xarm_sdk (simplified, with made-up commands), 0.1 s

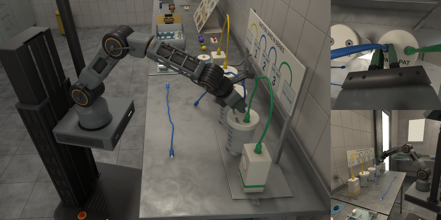R 693 -11 202, 58 31 -75, 49 -87 3, 15. Base. Camera 641 -838 795, -22 76 -61, 97 24 -5
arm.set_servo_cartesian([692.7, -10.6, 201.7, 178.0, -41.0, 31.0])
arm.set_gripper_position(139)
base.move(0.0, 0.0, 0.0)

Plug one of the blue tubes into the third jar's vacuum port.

arm.set_servo_cartesian([691.8, -10.1, 182.7, 178.4, -39.2, 26.4])
arm.set_gripper_position(4)
